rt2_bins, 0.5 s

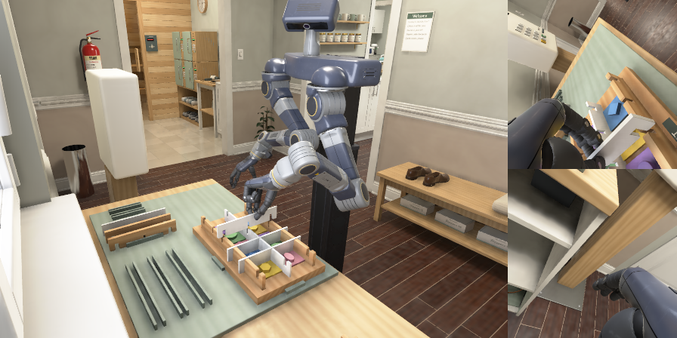R 211 -240 786, 0 0 -100, 100 0 0, 96, tips 15 -12 123, 21 106 124, 4 106 125, -13 107 122, -28 104 102. L 373 358 973, 35 6 -93, -27 96 -4, 2, tips 15 -37 124, 24 -53 126, 6 -54 125, -9 -40 59, -20 -39 54. Base. Camera 656 1145 1448, -31 -87 -37, -94 33 1

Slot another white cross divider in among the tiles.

0 128 128 128 128 128 128 0 128 128 128 128 128 128 128 128 128 128 128 128 128 128 128 128 128 113 128 128 128 255 128 128 128 128 128 128 128 128 128 128 128 128 128 128 128 128 128 128
